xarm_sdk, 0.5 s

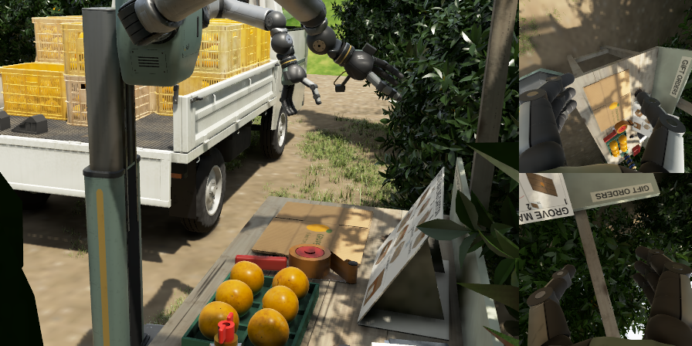R 707 -106 458, 85 11 -51, -1 98 20, 90, tips 0 -56 146, 23 52 147, 0 52 147, -23 52 147. L 450 383 315, 39 -19 -90, 82 -37 43, 94, tips 0 58 145, 23 -53 147, 0 -53 147, -23 -53 147. Base. Camera 543 -1744 683, -11 95 -28, 99 12 3
right.set_servo_cartesian([707.5, -105.6, 458.5, 158.4, 56.4, 162.3])
right.set_gripper_position(607)
right.move_thumb(0.0, -56.1, 145.8)
right.move_index(23.0, 51.7, 146.8)
right.move_middle(0.0, 51.7, 146.8)
right.move_ring(-23.0, 51.7, 146.8)
left.set_servo_cartesian([449.7, 382.6, 314.9, 154.5, 0.7, 65.3])
left.set_gripper_position(631)
left.move_thumb(0.0, 58.1, 145.2)
left.move_index(23.0, -53.3, 146.8)
left.move_middle(0.0, -53.3, 146.8)
left.move_ring(-23.0, -53.3, 146.8)
base.move(0.0, 0.0, 0.0)

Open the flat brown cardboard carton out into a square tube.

right.set_servo_cartesian([659.9, -205.1, 385.5, 181.1, 67.2, 169.6])
right.move_thumb(0.0, -54.5, 144.7)
right.move_index(23.0, 53.1, 146.6)
right.move_middle(0.0, 53.1, 146.6)
right.move_ring(-23.0, 53.1, 146.6)
left.set_servo_cartesian([503.2, 289.0, 268.4, 152.6, 13.7, 91.3])
left.set_gripper_position(608)
left.move_thumb(0.0, 55.1, 145.3)
left.move_index(23.0, -52.9, 146.8)
left.move_middle(0.0, -52.9, 146.8)
left.move_ring(-23.0, -52.9, 146.8)
base.move(-0.1, 0.1, 0.0)
